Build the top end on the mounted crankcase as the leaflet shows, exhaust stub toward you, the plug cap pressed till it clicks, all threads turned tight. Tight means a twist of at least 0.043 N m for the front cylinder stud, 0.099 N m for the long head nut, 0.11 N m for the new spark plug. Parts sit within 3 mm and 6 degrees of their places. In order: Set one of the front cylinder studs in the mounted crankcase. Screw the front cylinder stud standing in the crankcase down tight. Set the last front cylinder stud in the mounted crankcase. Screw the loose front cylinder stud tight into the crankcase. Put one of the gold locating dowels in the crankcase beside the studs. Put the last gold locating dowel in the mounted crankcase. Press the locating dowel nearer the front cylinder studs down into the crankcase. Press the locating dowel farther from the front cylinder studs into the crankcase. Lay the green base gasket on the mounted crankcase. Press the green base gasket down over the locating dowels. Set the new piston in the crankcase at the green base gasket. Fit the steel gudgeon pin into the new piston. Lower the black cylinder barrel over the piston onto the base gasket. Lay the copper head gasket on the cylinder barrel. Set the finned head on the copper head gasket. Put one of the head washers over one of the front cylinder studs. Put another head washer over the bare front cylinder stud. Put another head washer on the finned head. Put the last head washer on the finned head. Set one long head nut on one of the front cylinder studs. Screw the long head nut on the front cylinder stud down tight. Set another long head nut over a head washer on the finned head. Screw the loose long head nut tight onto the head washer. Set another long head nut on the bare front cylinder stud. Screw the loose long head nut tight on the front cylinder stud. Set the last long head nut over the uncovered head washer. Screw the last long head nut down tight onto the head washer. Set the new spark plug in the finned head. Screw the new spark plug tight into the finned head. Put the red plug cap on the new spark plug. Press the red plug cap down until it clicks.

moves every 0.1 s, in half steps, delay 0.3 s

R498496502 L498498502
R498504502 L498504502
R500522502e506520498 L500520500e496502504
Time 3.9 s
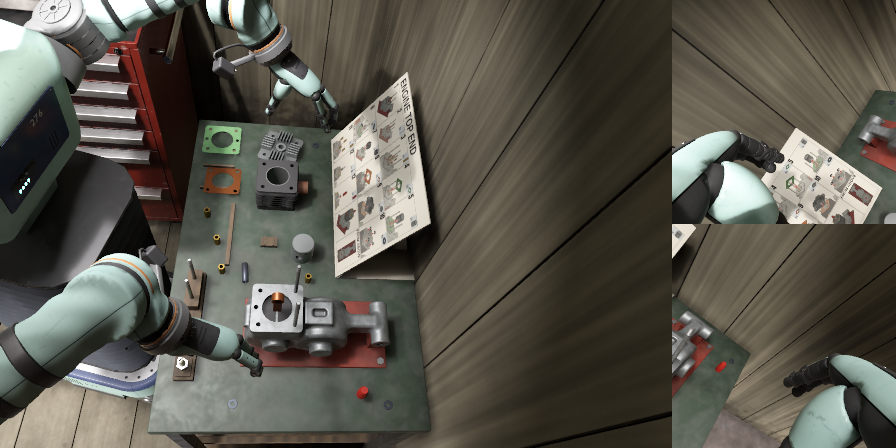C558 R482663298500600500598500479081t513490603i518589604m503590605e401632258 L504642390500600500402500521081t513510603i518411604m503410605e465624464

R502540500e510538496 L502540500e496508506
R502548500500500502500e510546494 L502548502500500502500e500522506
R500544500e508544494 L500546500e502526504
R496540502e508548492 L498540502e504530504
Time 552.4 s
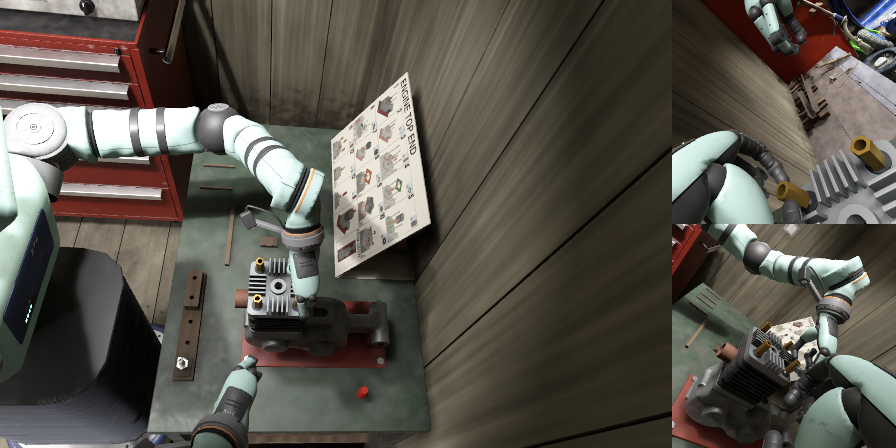C558 R490677289507598520534479592014t514520591i514558592m506536562e436668211 L510685328502600497450504587009t514476590i516445592m505463554e466670410

L496496500498386499500t500498501i499503500m500500504
L496498500498386499500t500495500i500505500
L496496500500386500500i500505500
L495496502502386501500i500505500
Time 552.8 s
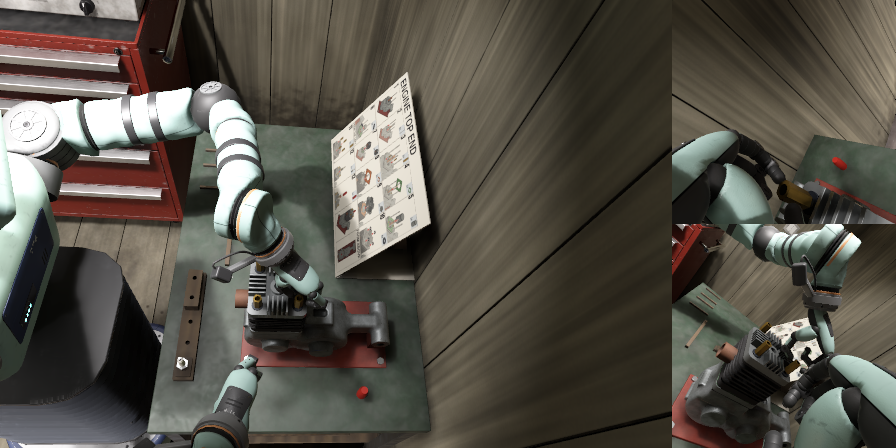C558 R490677290507598520534479592014t514520591i514558592m506536562e436668211 L509685329505600499402505519011t514477590i515443591m505464561e466655405

L495496502502386501500t500503500i500505500
L495498502502386501500i501505500e451438361
L496496500503392499500i501505500
L498490499499434497500i501505500
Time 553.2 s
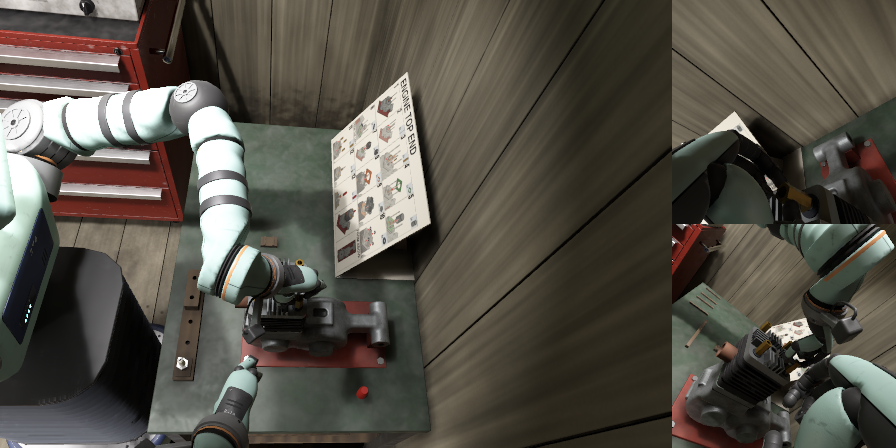C558 R490677289507598520534479592014t514520591i514558592m506536562e436668211 L509685329503600503422505438005t514474591i515449592m505464562e461638383

L497492501499478497500i500503500
Lt501496499i501504497
Lt501493497i501506495m500500498
Lt501490496i502507495m500500497
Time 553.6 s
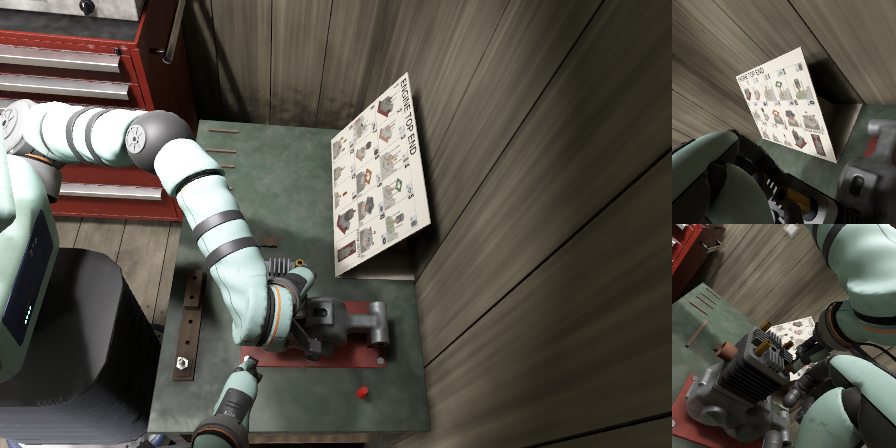C558 R491677289507598520534479592014t514520591i514558592m506536562e436668211 L509685329502600505463505407006t514477590i516453593m505464562e454634365

Li501507496
L497498503499526502500t500491496i501509495m500500497
L499500502499572502500t501491496m500500497
L498500504500604500500
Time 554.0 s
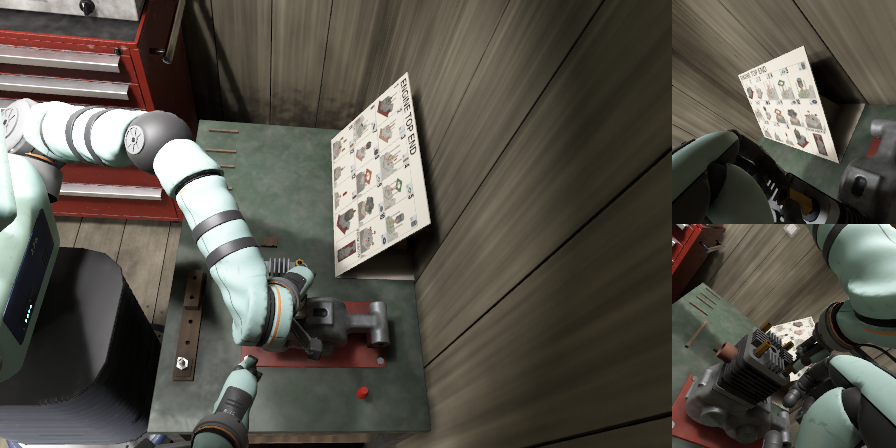C558 R490677289507598520534479592014t514520591i514558592m506536562e436668211 L509685329502600505463506407003t515474590i517453591m505464560e454634365

L497500503498614499500m500500497
L497500501497616501500
L497498501499614502500
L497498501500614500500m500500498e517580603
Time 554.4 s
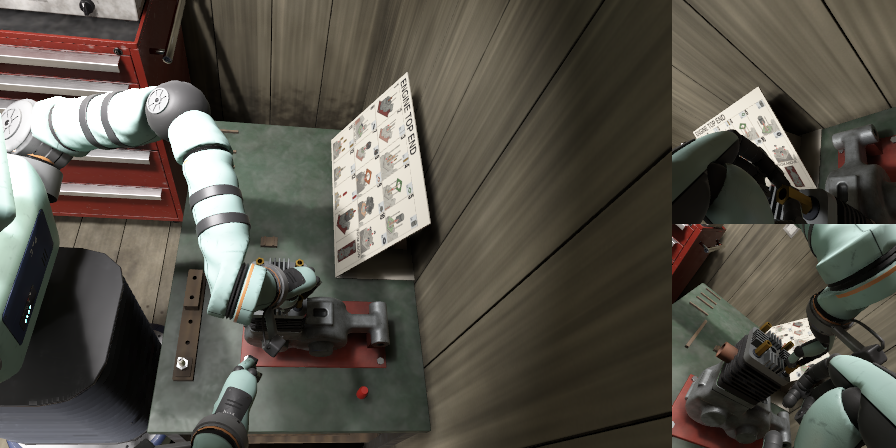C558 R490677290507598520534479592014t514520591i514558592m506536562e436668211 L509685329504600503413505451003t515474590i515453592m505463556e460635387

L497498501498614499500
L497498503498616499500
L497498503498616499500
L497498503498614499500t500493496m500499499
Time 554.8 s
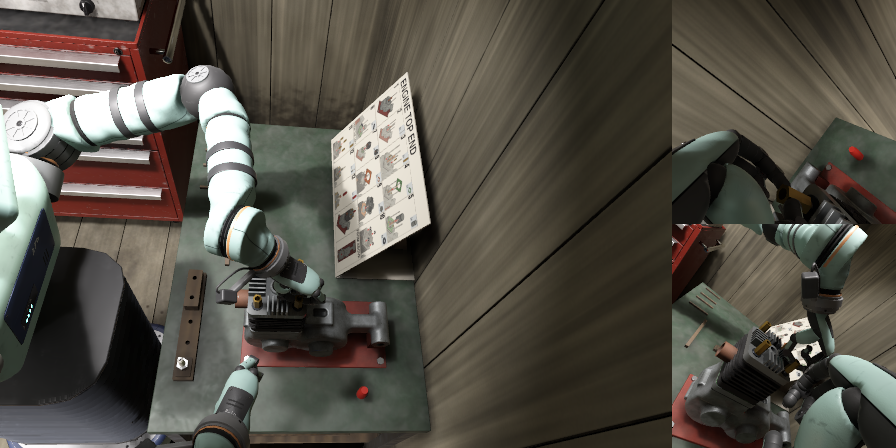C558 R491677289507598520534479592014t514520591i514558592m506536562e436668210 L510685328504600499406504534003t515474590i515452592m505463554e464651408

L497498503498614499500
L498498504498614499500
L498498504498614499500
L496498505497610501500
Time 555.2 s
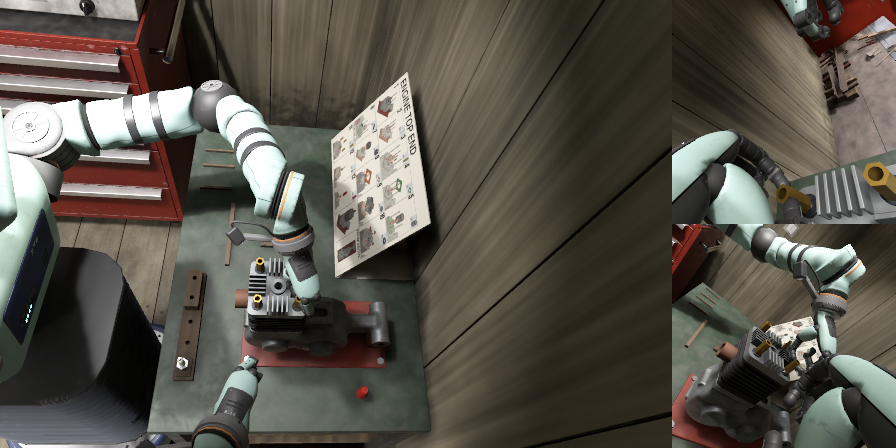C558 R490677289507598520534479592014t514520591i514558592m506536562e435668210 L510685328501600497466504594003t515473590i515452592m505463553e466665411

L496496505497598501500e506482381
L498498506498582499500t500494498i502509496
L498500506501524498500t500498499i501504498e497502451
L498500506503456499500t500501500i500500499
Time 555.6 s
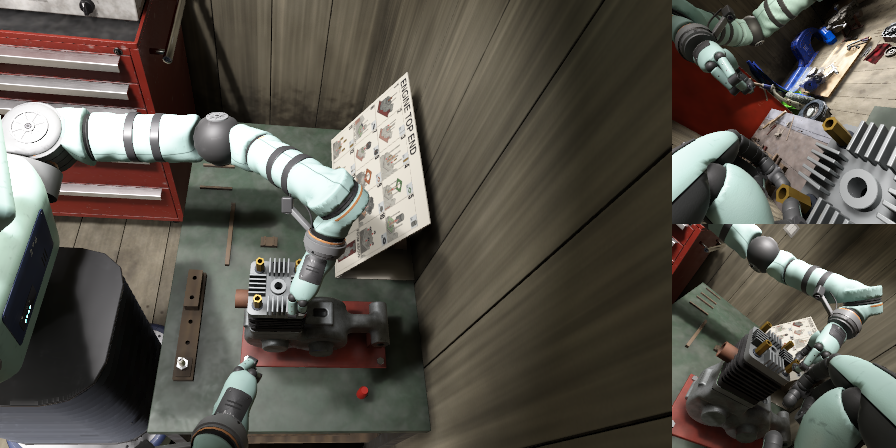C558 R490677289507598520534479592014t514520591i514558592m506536562e436668211 L509685327497600495544505590003t515473590i515452593m505462553e468665391

L500498509500420500500t500502500i499498500
L500498509498400499500t500502500i499498500
L499498506500390500500t500503500i499499499
L497498503498386499500t500505500i499496499m500500501e488500569
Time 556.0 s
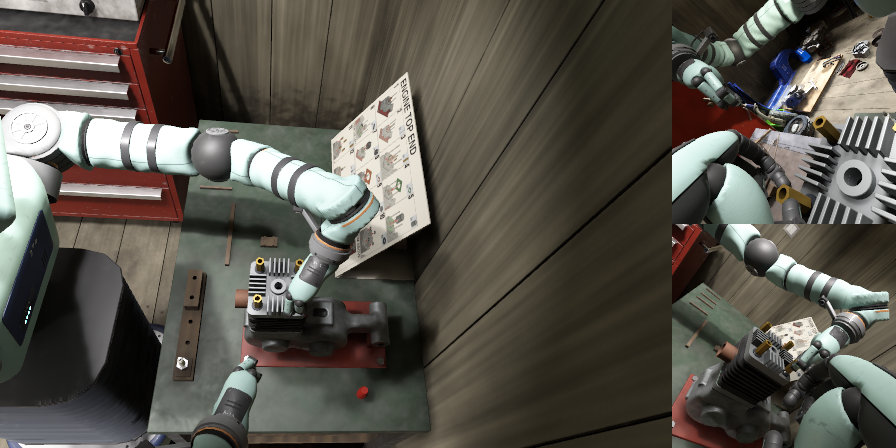C558 R490677290507598520534479592014t514520591i514558592m506536562e436668211 L509685328499600496529504596005t515474590i515450593m505462553e468670395

L497498503498386499500t500503500i500494498m500501505
L497498503497386501500t500501501m500502506
L497498503498388499500i500498500m500501506
L495496502498388499500m500500505
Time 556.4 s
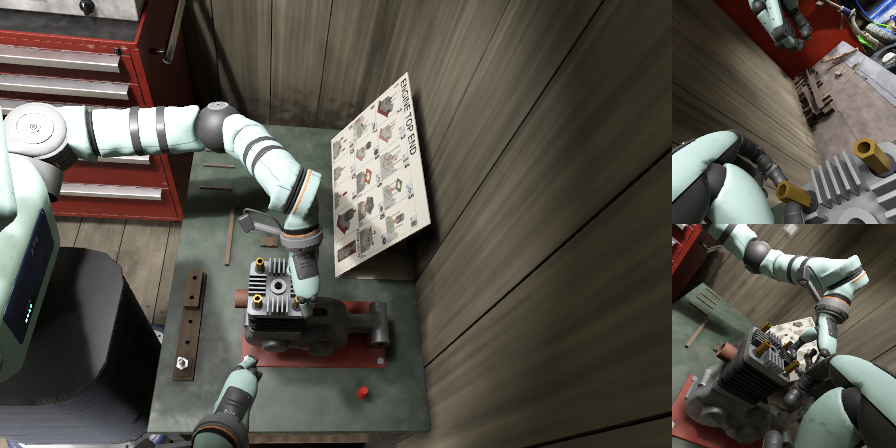C558 R490676289507598520534479592014t514520591i514558592m506536562e436668211 L510685328503600497447504585012t515478590i514445592m505463554e466670410

L495496502498386499500t500497500i500504500m500499504
L496496500500386500500t500495500i500505500
L496496500500386500500i500505500
L495496502500386500500i501505500
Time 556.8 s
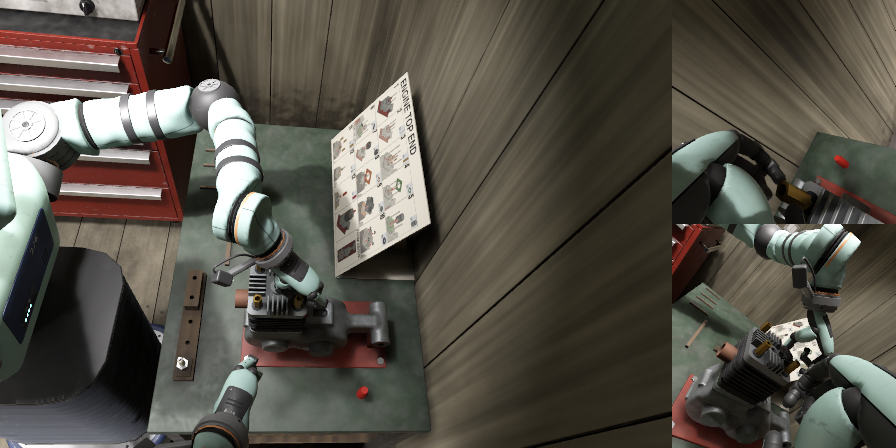C558 R490677290507598520534479592014t514520591i514558592m506536562e436668211 L509685329505600499401505515011t515478591i515444592m505464561e465654405

L495496502502386501500t500503500i501505500
L495496502502386501500i501505500e455452356
L496494500500412500500i500505500e456472385
L498492499499500497500i500505500
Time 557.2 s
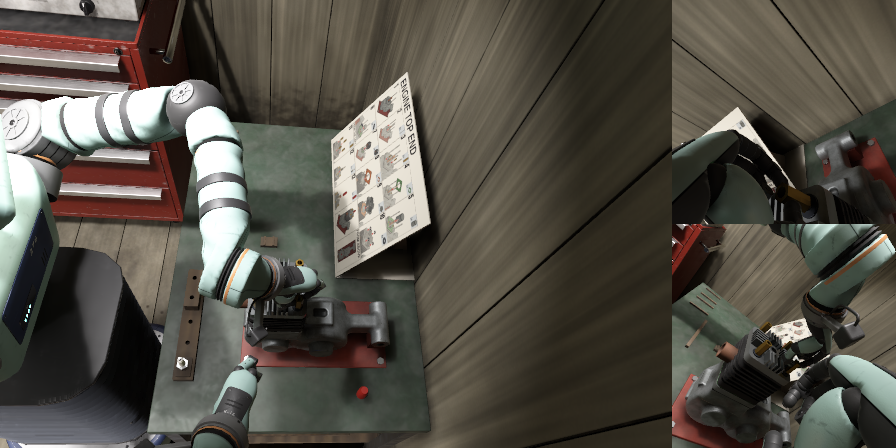C558 R490677289507598520534479592014t514520591i514558592m506536562e436668211 L509686329503600503424505435006t514475591i515450592m505463562e460637382

L498494504500580500500t500497499i500503498
L495496507497610501500t500493498i501506496m500500498
L497496503498614499500t501490496i502508494m500500497e538556623
L498496499498614499500
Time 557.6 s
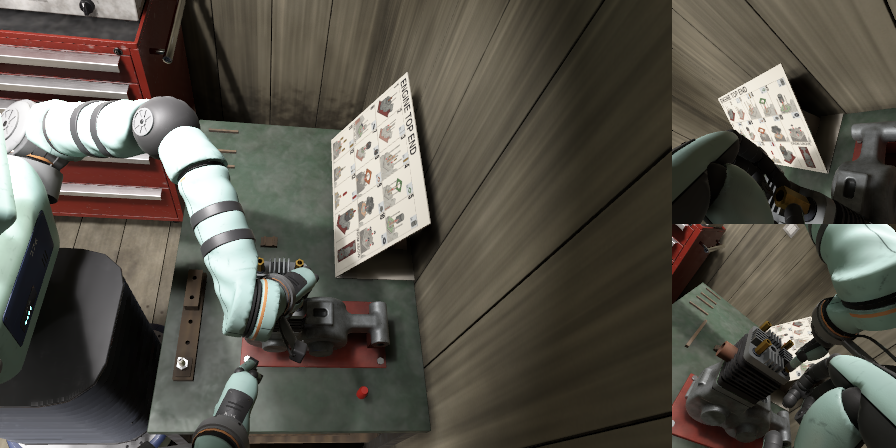C558 R491677289507598520534479592014t514520591i514558592m506536562e436668211 L509685329503600504429505429006t514477591i515453593m505463562e457632378

L499496497498614499500t501491497i502510495m500500497
L498496499498614499500i502510494m500500497
L496496500500614500500t501492497
L496496500500614500500m500500497
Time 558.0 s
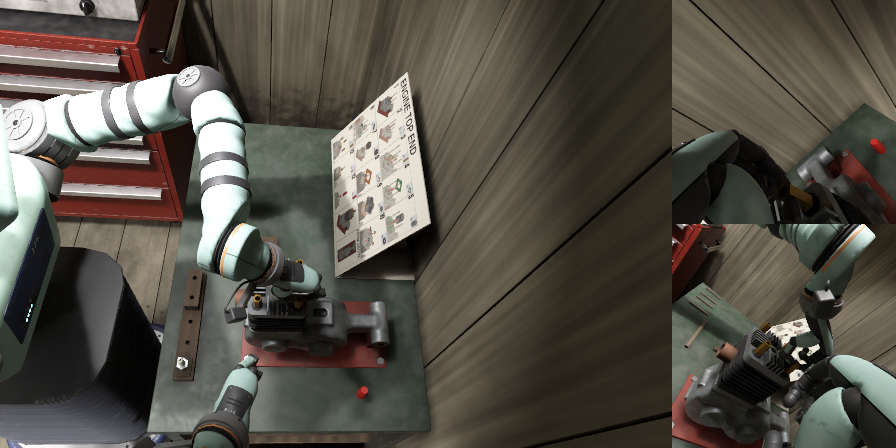C558 R491677290507598520534479592014t514520591i514558592m506536562e436668211 L510685329505600500400505508003t515474590i516452592m505463559e463646403

L496496500497614501500
L496496500497612501500
L496496500497614501500m500500498
L495496502499614502500
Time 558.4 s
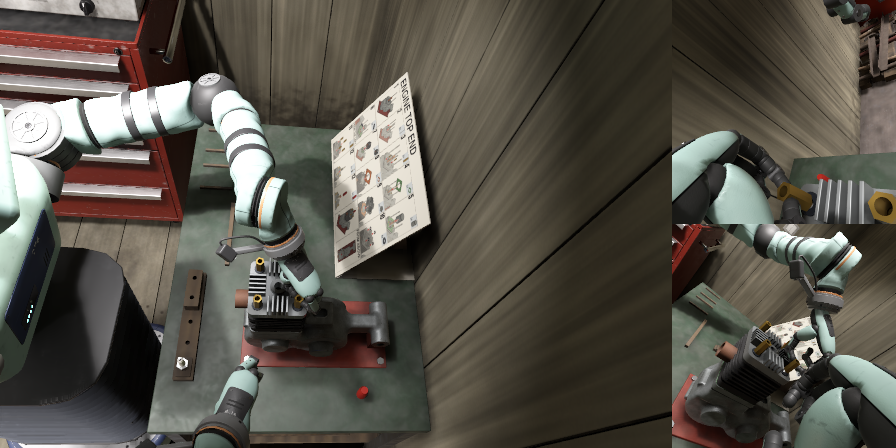C558 R491677289507598520534479592014t514520591i514558592m506536562e435668210 L510685328503600497441504581003t515473590i516452593m506463556e465662413

L495498502499612502500
L494496504498602499500t500494497m500499498
L494496504498592499500e495468365
L493498506500544500500t500497499i501506497m500500499
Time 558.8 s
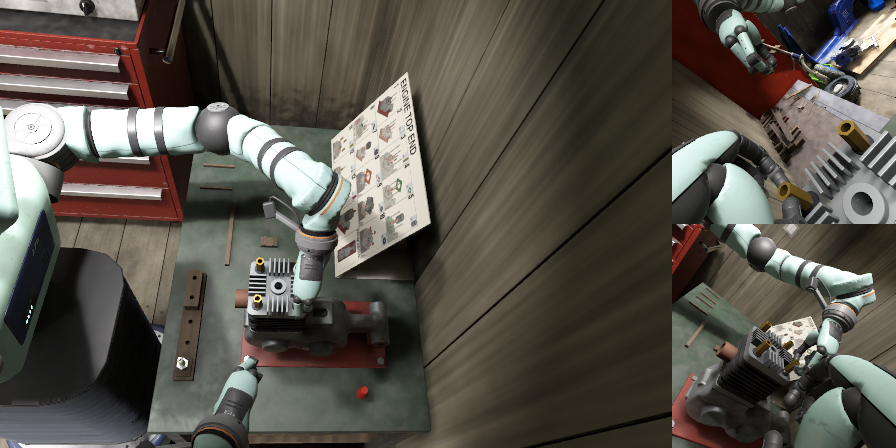C558 R490677289507598520534479592014t514520591i514558592m506536562e436668210 L510685327499600496522505597002t515472590i516451593m506463554e468667398

L493500506502472501500t500501500i500501500m500501501e504532521
L496498509502426501500t501501500i500499500e506556577
L498496510500404500500t501502500i500498500
L499496506500392500500t500503500i500499499
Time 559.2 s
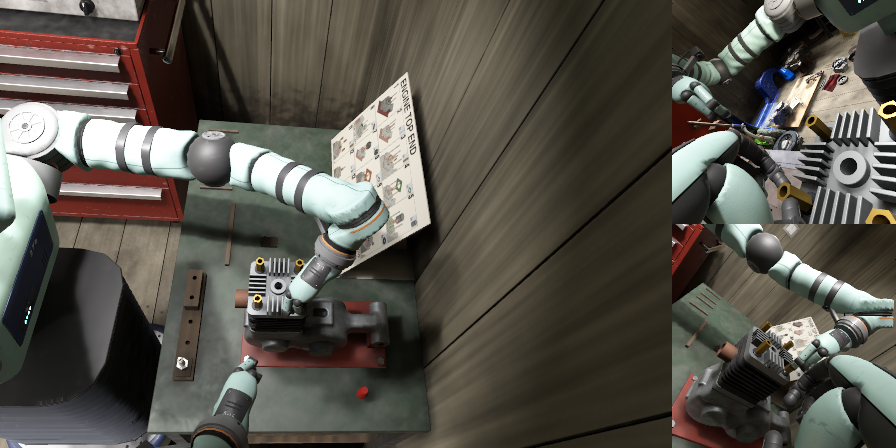C558 R490677289507598520534479592014t514520591i514558592m506536562e436668211 L509685327497600496548505588003t514473590i515451593m506463553e468667388

L499498502498386499500t500504500i500499498
L497500501498386499500t499505501i499495498m500500504
L495498502497386501500t500502501i499495498m500500505e493468532
L495496502497386501500m500501506
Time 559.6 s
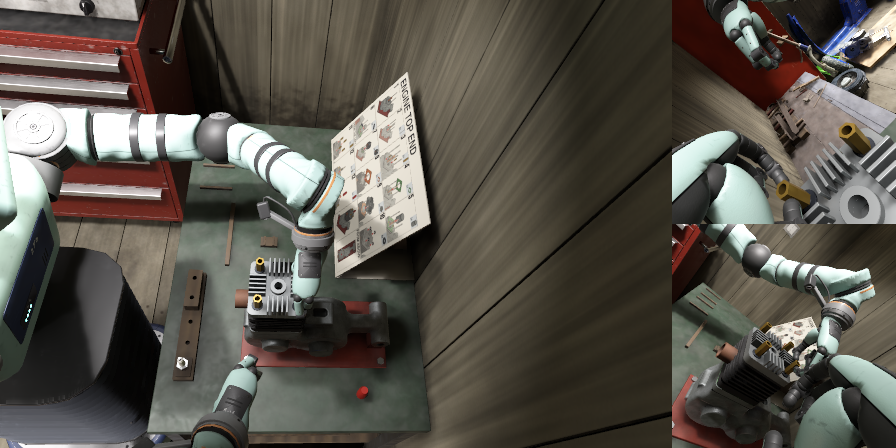C558 R490677290507598520534479592014t514520591i514558592m506536562e436668211 L510685328502600497473504596008t515475590i515447593m506463554e467673407

L495496502498388499500i500499500m500500505
L495496502498388499500t500498500i500502500m500500504
L496496500498386499500t500495499i501505500
L496496500501390498500t500495500
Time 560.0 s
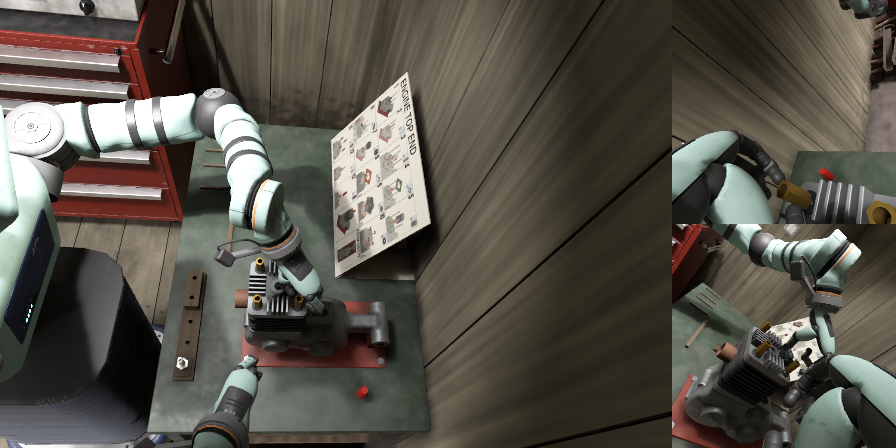C558 R490677290507598520534479592014t514520591i514558592m506536562e436668211 L510685329504600498409504542012t515477591i514442591m506464560e466661409

L495496502501428498500i501505500
L497494503t500503500i500505500
Li500505500
Li500505500
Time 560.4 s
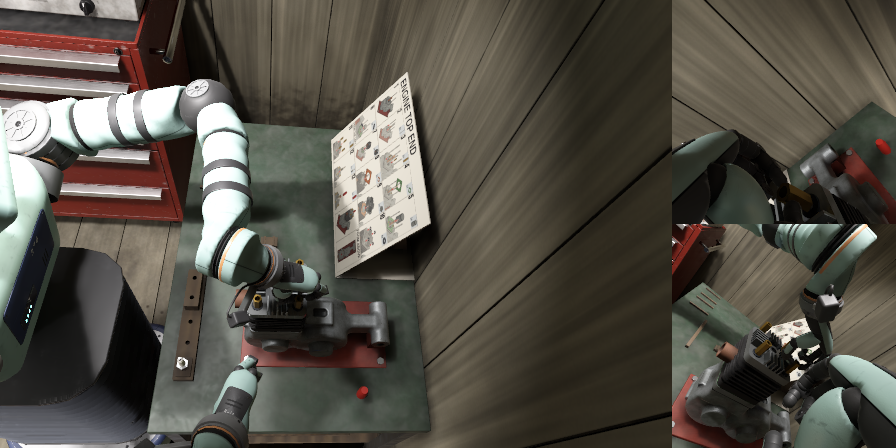C558 R490677289507598520534479592014t514520591i514558592m506536562e436668211 L509685329506600501405506471006t514474591i515447591m506464562e464645394

L497498501i501505500
Li501505500
L496498500500496500500t500499499i500501499
L494500499499460502500t500495498i500503497m500500499
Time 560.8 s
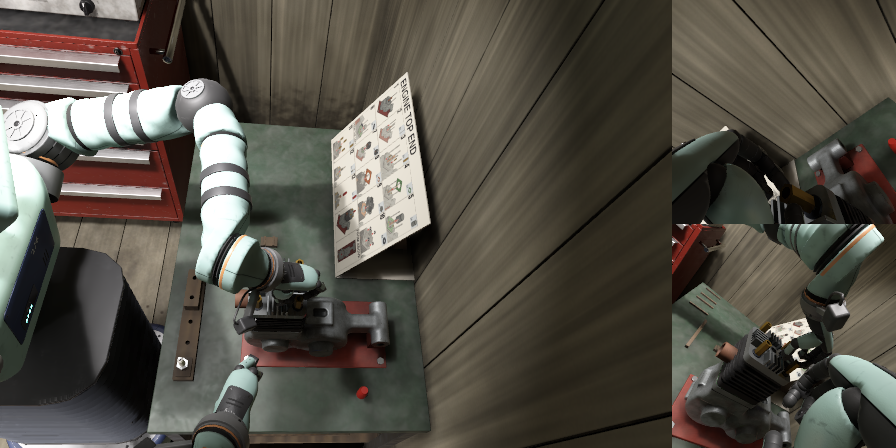C558 R491677290507598520534479592014t514520591i514558592m506536562e436668211 L510685329505600501405505469007t514478591i515453592m506464562e464645394

L492502499499416502500t501492497i501506495m500500497
L493500497502394501500t501491497i502508495e460446370
L494496498503392499500m500500497e449462360
L496494498501462498500i502510495m500500497
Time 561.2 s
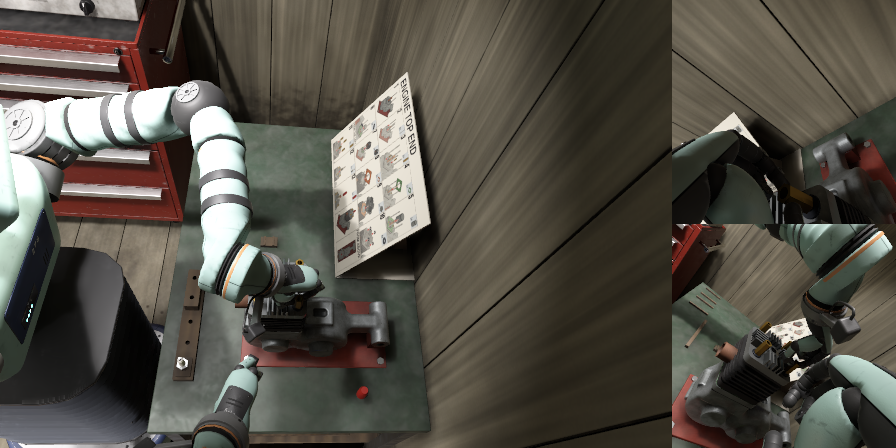C558 R491677290507598520534479592014t514520591i514558592m506536562e436668211 L509686329503600502419504441004t514475590i516453591m506464561e462639384

L500496500498554499500
L500498504497602501500m500500497
L498498504498614499500
L497496501498614499500m500500497
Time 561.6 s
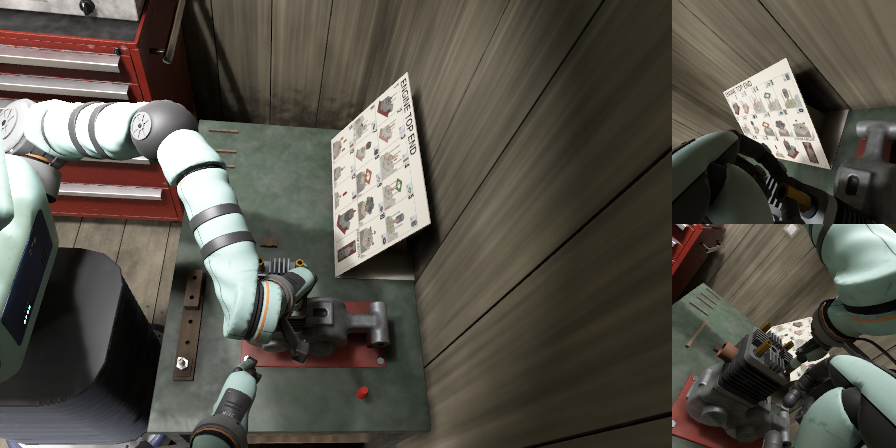C558 R490677289507598520534479592014t514520591i514558592m506536562e436668211 L509685329503600504436505424003t514473590i517452592m506464557e457633375

L498496499498614499500
L496496498500616500500
L496496500500616500500
L496496500498614499500m500499499
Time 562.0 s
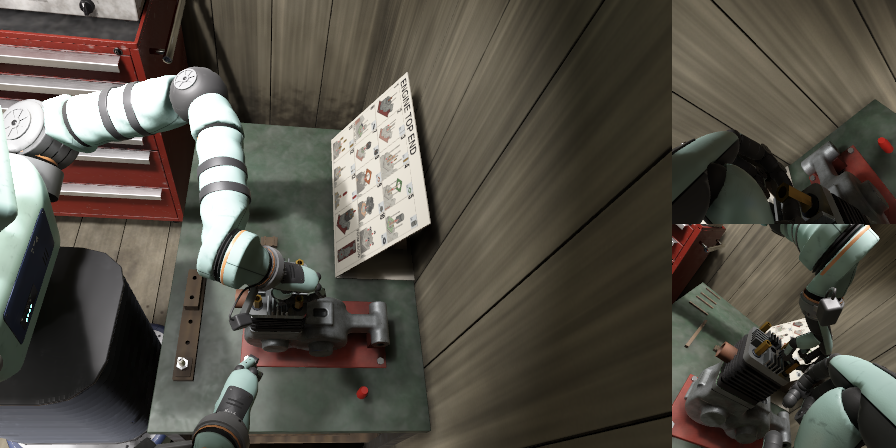C558 R491677290507598520534479592014t514520591i514558592m506536562e436668211 L510685329504600500400504499003t515474590i517453592m506464554e463644401

L495496502498614499500
L495496502498614499500
L495496502498616499500
L497496503497616501500e516542433
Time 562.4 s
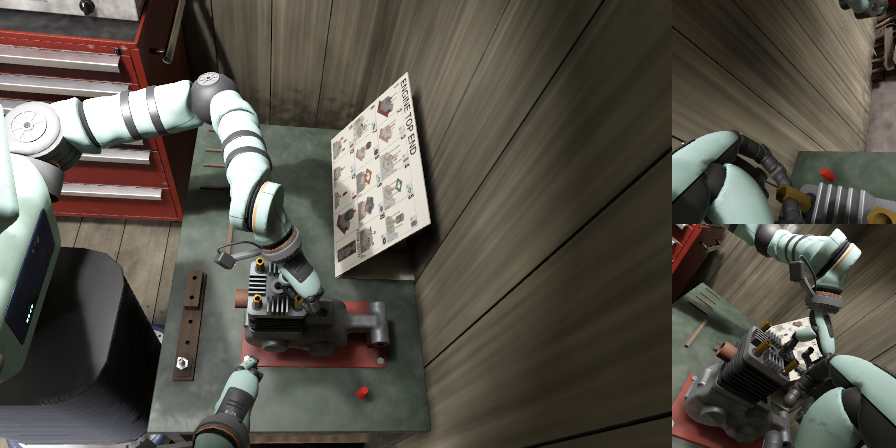C558 R491677289507598520534479592014t514520591i514558592m506536562e435668210 L510685328503600497434504575003t515473590i517452592m506463553e465661413

L497496503497614501500
L494498504497606501500i501511493
L496496505498596499500e498470377
L496498505498568499500t501496499i501508496
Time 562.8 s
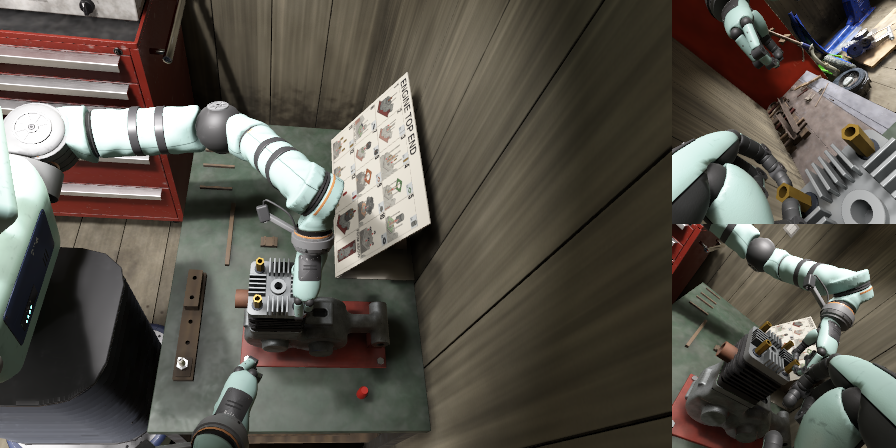C558 R490677289507598520534479592014t514520591i514558592m506536562e436668210 L510685327499600496514504599003t515473590i517452593m506463553e468668400

L495498507500500500500t500499500i502503499e500516485
L497498507502438501500t499501500i501500500e505554563
L500498511500408500500t500501500i501498500
L499496508498394499500t500502500i500498500
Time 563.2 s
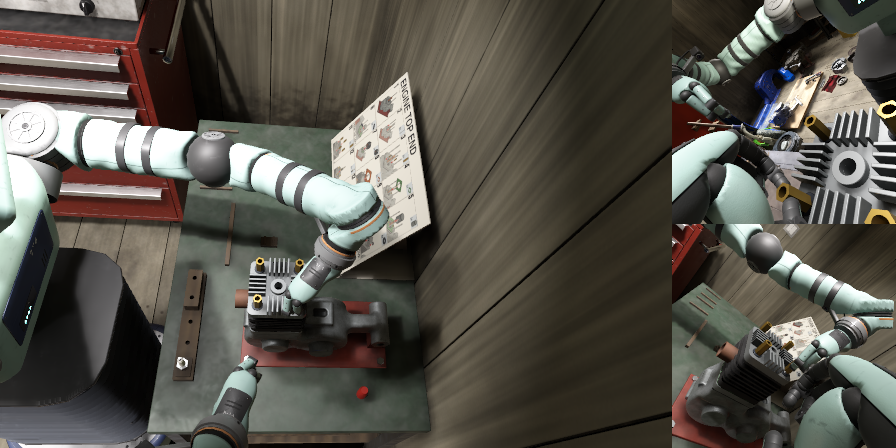C558 R490677289507598520534479592014t514520591i514558592m506536562e436668211 L509685327497600496553505585003t515474590i516452593m506463553e468666386

L498498506498386499500t500503500i500499499
L498498504498384499500t500505500i500494498m500501502e488498562
L497498501498386499500t500503501i499494498m500500505
L495496502498386499500t500501501i498495498m500501506
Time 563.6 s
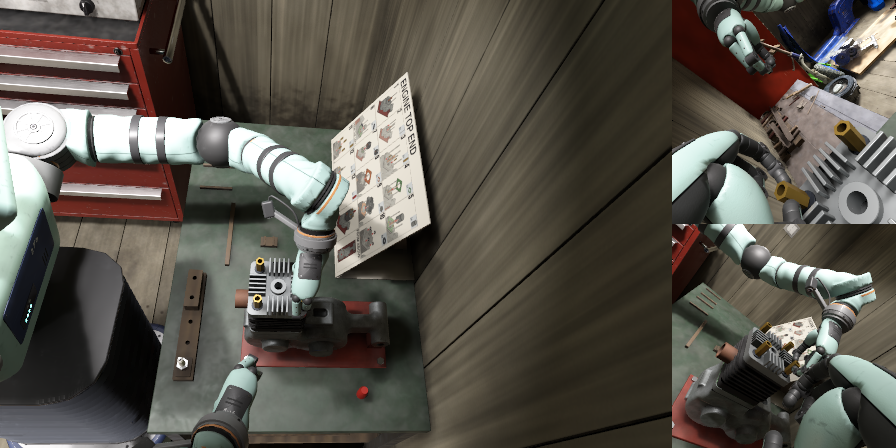C558 R490676290507598520534479592014t514520591i514558592m506536562e436668211 L509685328501600496479504598008t514475590i517448594m506463553e467674405

L495496502498386499500i498499499m500501506
L495496502498386499500m500500505
L496496500498388499500t501495500i500504501
L496496500498386499500t500495500i500504501
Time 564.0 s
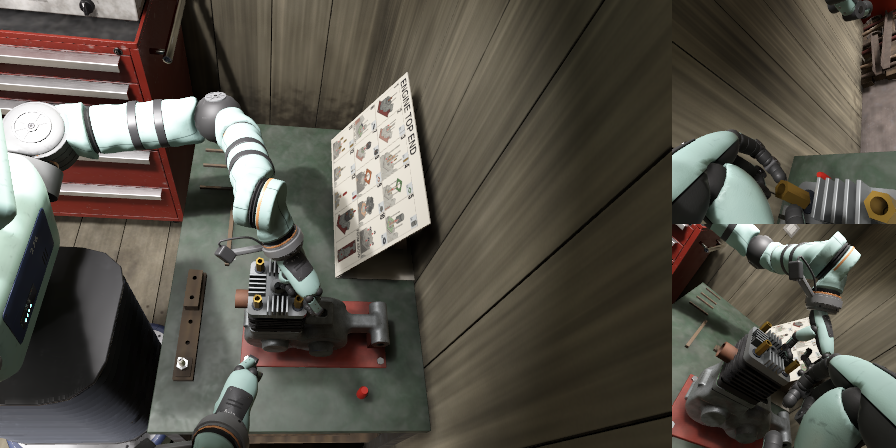C558 R490677290507598520534479592014t514520591i514558592m506536562e436668211 L510686329504600499412504547012t514478591i515442591m506464559e466664409

L496496500500386500500i500505501
L495496502502386501500t500502500i501505500
L493498501502386501500t500503499i501506499e458428366
L495498502502386501500i501506499e443446355
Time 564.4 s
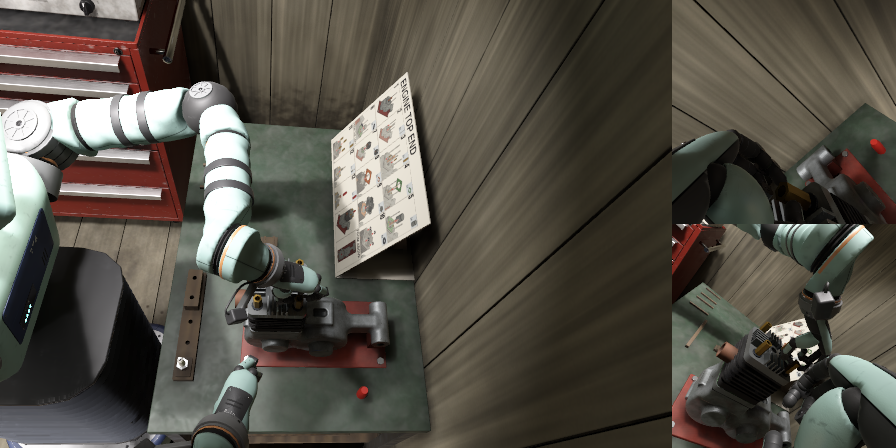C558 R490677289507598520534479592014t514520591i514558592m506536562e436668211 L509686329504600502407505464007t514475591i515446592m506463562e464645392

L497490501499446497500i500505500e461466420
L497488501499540497500i500505500
L498498506500596500500t500497500i500503498
L498498506498614499500t500494498i501506495m500500498
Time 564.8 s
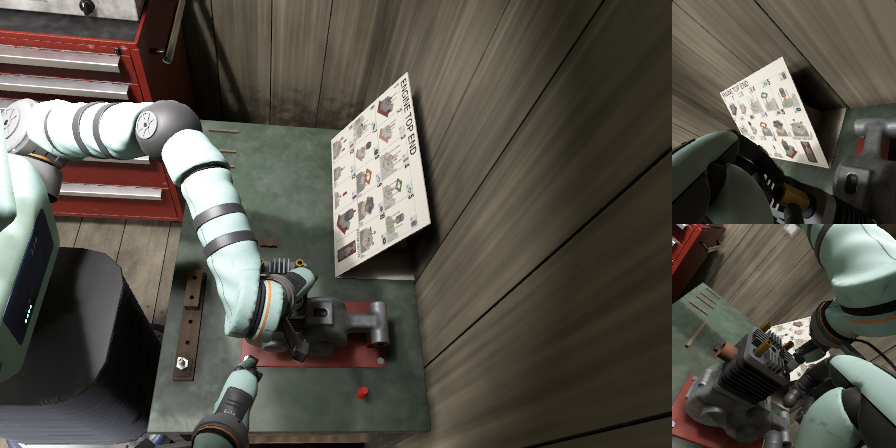C558 R491677289507598520534479592014t514520591i514558592m506536562e436668211 L509685329502600505451505413008t514477590i515451592m506463562e454632368

L497496501497614501500t501491497i502508494m500500497e540568630
L499496497498612499500
L499496497498614499500t501492497i502510495m500500497
L496496498500614500500m500500497
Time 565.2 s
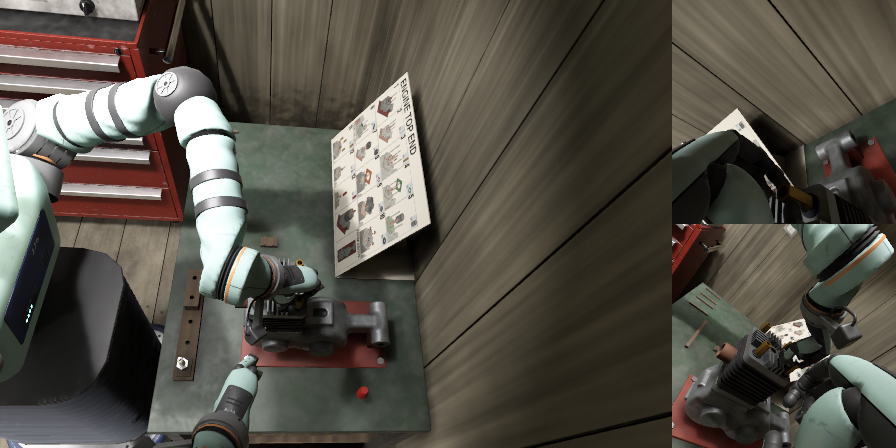C558 R490676290507598520534479592014t514520591i514558592m506536562e436668211 L509686329504600502404505474004t515474590i515453591m506463561e461637394

L496496500500614500500
L496496500500614500500m500500497
L496498500500614500500
L496498500498614499500
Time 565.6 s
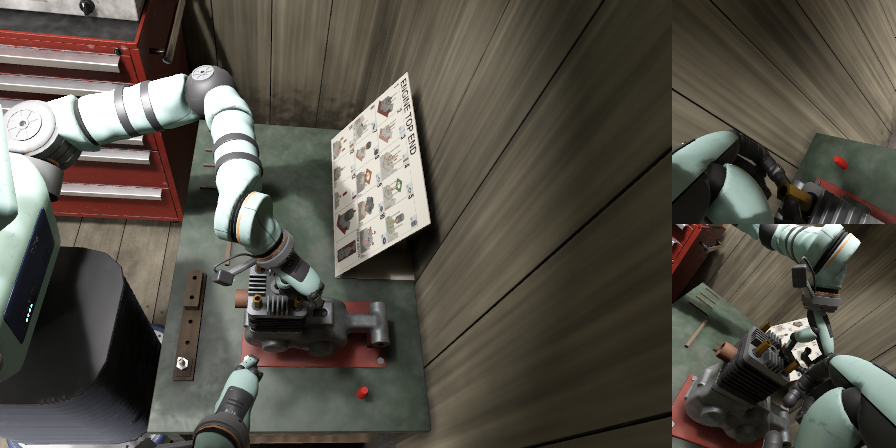C558 R491677290507598520534479592014t514520591i514558592m506536562e435668210 L510685329504600498418504556003t515473590i516452592m506463557e464655412

L495498502497614501500m500500498
L493498501499614502500
L493498501499608502500
L494496504500598500500t501494498m500499499e503480377
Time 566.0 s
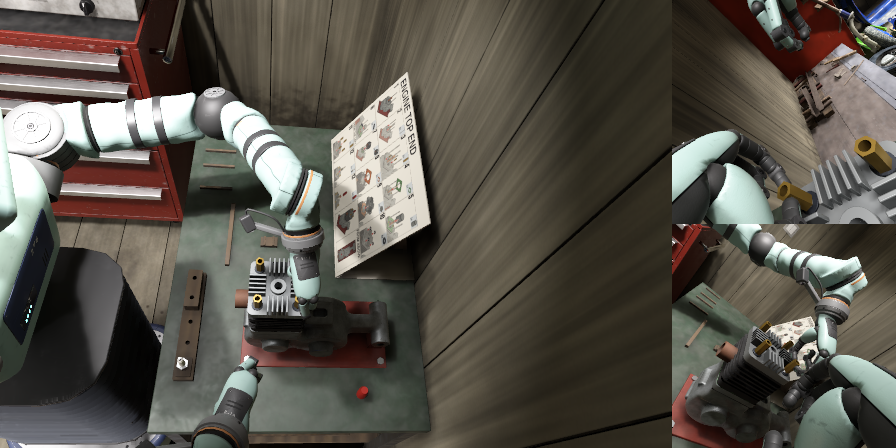C558 R490677289507598520534479592014t514520591i514558592m506536562e435668210 L510685328501600495489505599002t515472590i516451593m506463555e467667407

L493496506500578500500t501496498i501509495e495476376
L493500506502514501500t500499499i500503498m499500500e498512460
L495500507503448499500t500501500i500500499m500501501e506546553
L498496510501414498500t500501500i500498500e502552590
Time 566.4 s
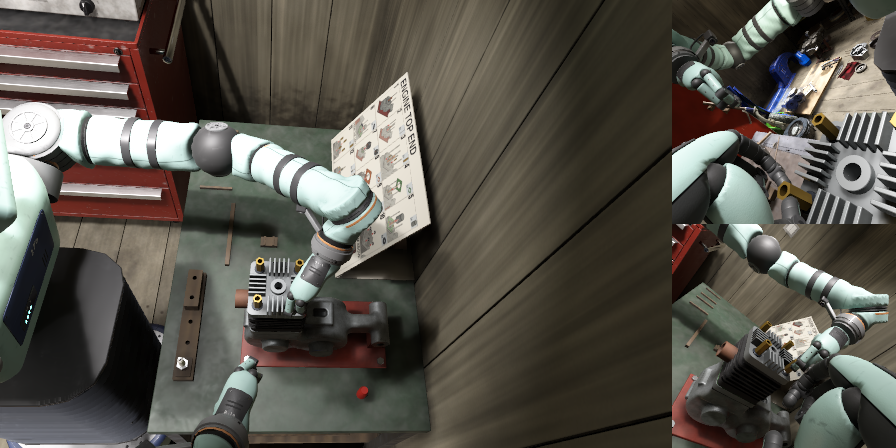C558 R490677289507598520534479592014t514520591i514558592m506536562e436668211 L510685327497600495557506582003t515472590i516451593m506462553e468664384

L499498508500396500500t500502500i500498500e495542592
L498498504499388502500t500503500i500499499e488522582
L497498501497386501500t500506501i500495499m500500501
L495498502498386499500t500504501i499495498m500500504
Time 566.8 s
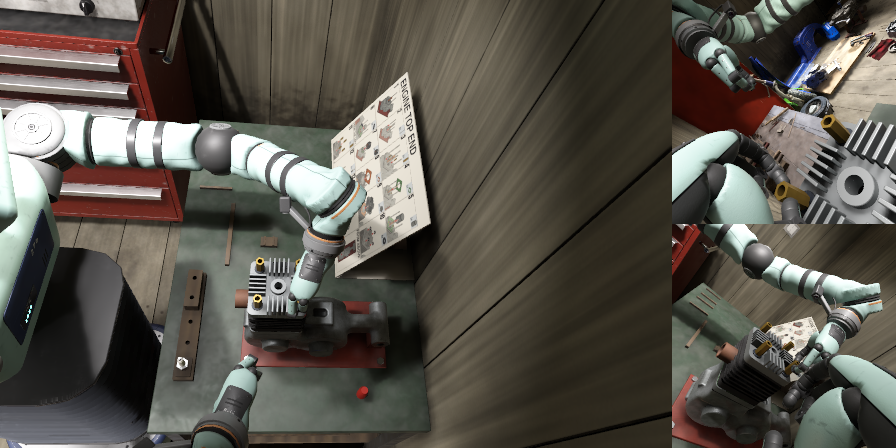C558 R490676290507598520534479592014t514520591i514558592m506536562e436668211 L510685328500600496505504600006t514474589i516447594m506463554e468674400

L495498502498386499500t500502500m500500505e495456517
L497496503498408499500t500499500i499499499m500500505
L497496501498454499500t500499500i499501500m500500505
hold
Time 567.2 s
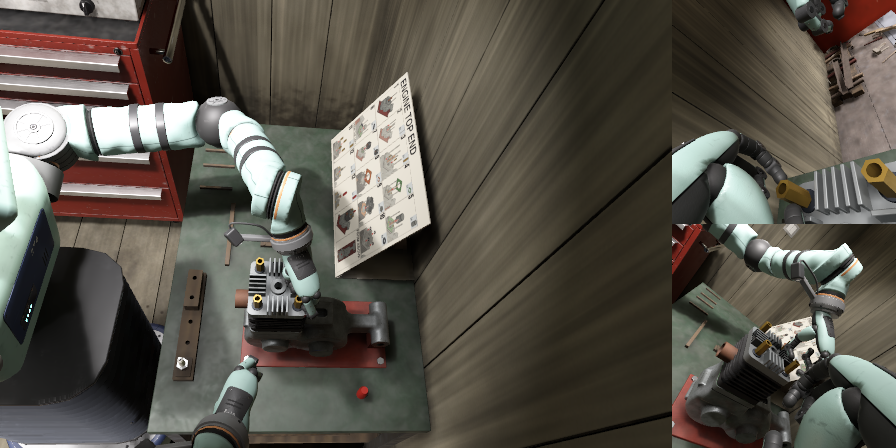C558 R490677290507598520534479592014t514520591i514558592m506536562e436668211 L510686329504600497427505568012t514478590i515443592m506464557e466668411

hold
hold
L495496502499452502500
L493496501499404502500t500498500i500503500
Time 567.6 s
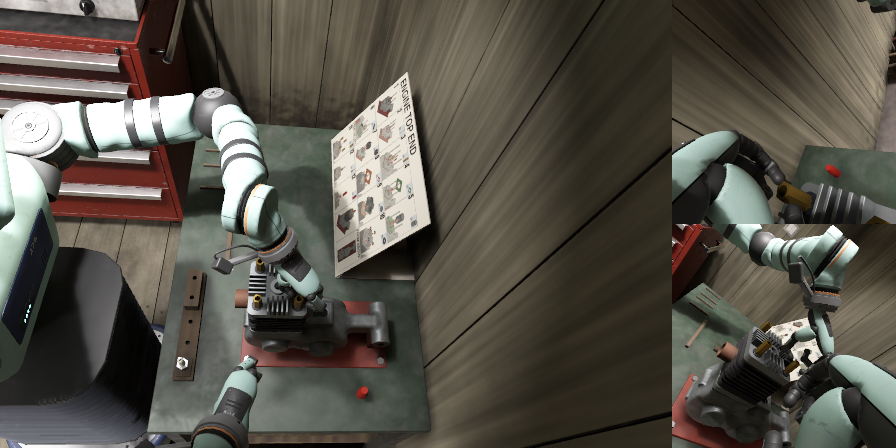C558 R491677289507598520534479592014t514520591i514558592m506536562e436668211 L510686329505600497415505552011t514477590i514443592m506464562e466665410

L494496499500388500500t501496500i501505500
L494496499503386499500i501505500
L496496500503386499500t500497500i500505500
L497496503501386498500t500498500i501505500
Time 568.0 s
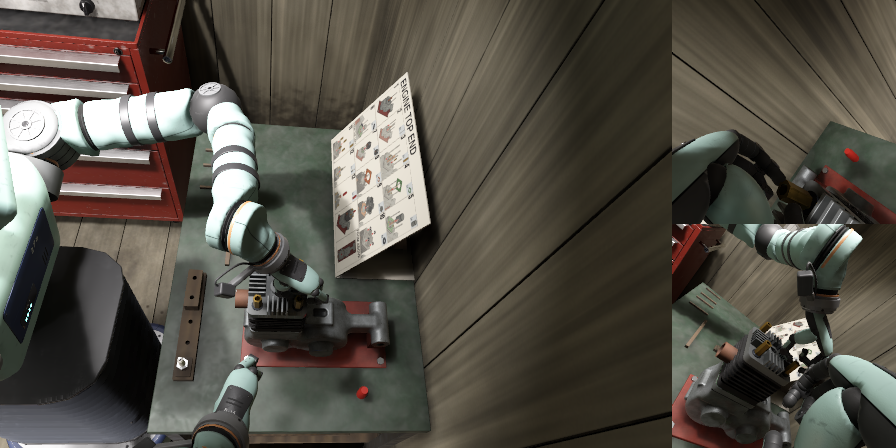C558 R490676290507598520534479592014t514520591i514558592m506536562e436668211 L509686329504600499400504498009t514476590i515446592m506464562e466653401

L496498505502386501500t500503500i501505500e451434366
L497494503502402501500t500502500i500502500e450460369
L497490501500482496500t501497499i500503498
L499494502499568497500t501492497i501505496m500500497
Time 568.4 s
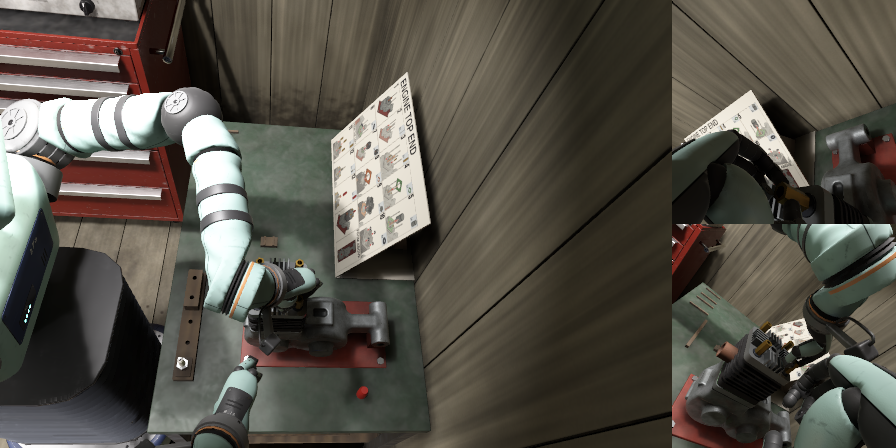C558 R490677289507598520534479592014t514520591i514558592m506536562e436668211 L509686329502600504437504423005t514475591i516451592m506464562e458635375

L498496506497606501500t501490496i502509494
L498496506498614499500
L498496504498616499500t501491496i502509495m500500497
L499496502500616500500
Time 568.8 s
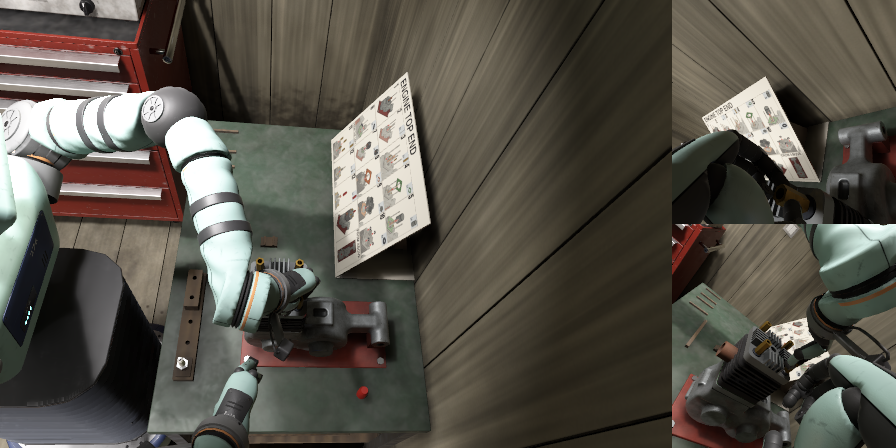C558 R490677290507598520534479592014t514520591i514558592m506536562e436668211 L509686329504600503419505442003t515474590i516452591m506463560e459634383

L498496499500614500500m500500497
L497496501498614499500m500500497
L497496501498614499500
L497496501498614499500
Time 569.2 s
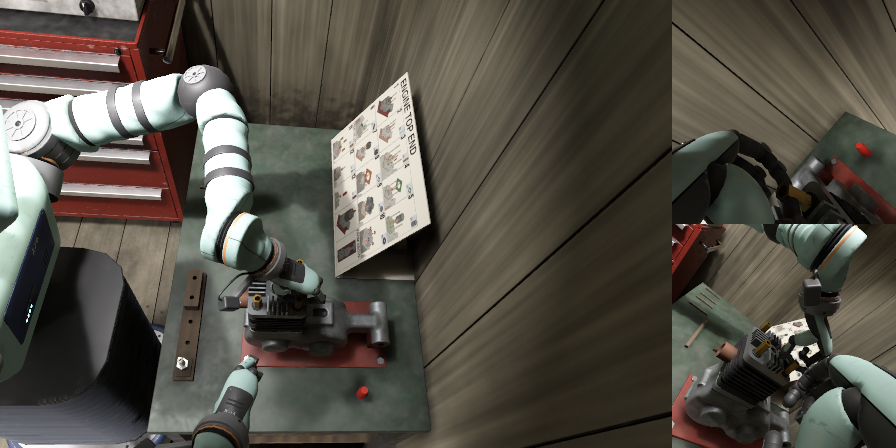C558 R491677290507598520534479592014t514520591i514558592m506536562e436668211 L510686329504600500403504525002t515473590i518452592m506463557e464649407

L497496503498614499500m500500498
L497496503498614499500
L497496503497616501500e517538425
L495496502497614501500
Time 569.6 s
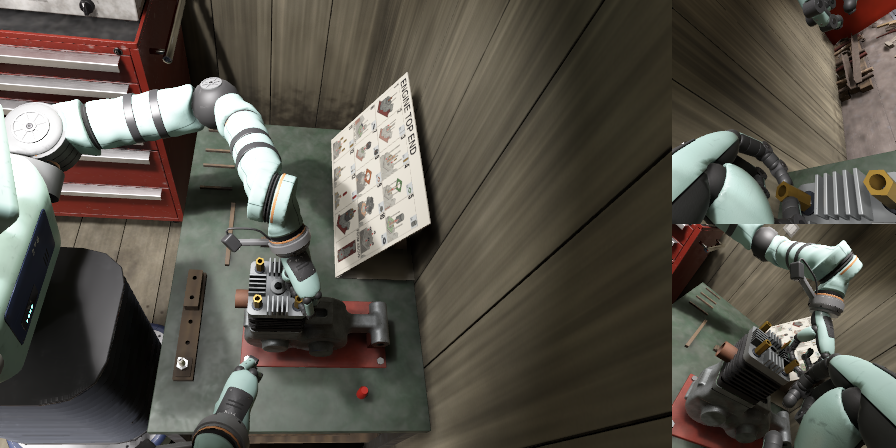C558 R491677289507598520534479592014t514520591i514558592m506536562e436668210 L510686328502600497455504589002t515472590i518451592m506463555e465664412

L495496502498604499500t501494497i499511493m500499499
L495496502498592499500e499468371
L494496504500554500500t501497499i500507497
L496498505503484499500t500499500i503501500m500501501e502524505
